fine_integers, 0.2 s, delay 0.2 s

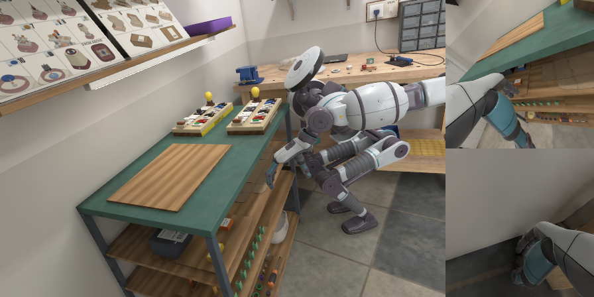R 564 -642 26, -1 2 -100, 6 -100 -2, 42, tips 21 27 153, 33 89 154, 9 89 155. L 533 505 781, 1 0 -100, -100 4 -1, 119, tips 22 14 152, 30 -130 154, 6 -130 154. Base. Camera 773 1356 1385, -2 -90 -44, -97 12 -20
56382,-64169,2551,-31234,-956,211,4208,2090,2690,15307,3338,8928,15444,910,8950,15473,53328,50470,78091,-21765,22542,-19,11900,2152,1368,15190,2991,-12963,15359,581,-13014,15448,0,0,0

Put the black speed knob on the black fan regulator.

56377,-64179,1981,-31233,-956,212,4219,2092,2621,15318,3328,8940,15478,905,8940,15478,53323,50464,78112,-21766,22543,-19,11900,2152,1368,15190,2991,-12963,15359,582,-13014,15448,-1,-1,0
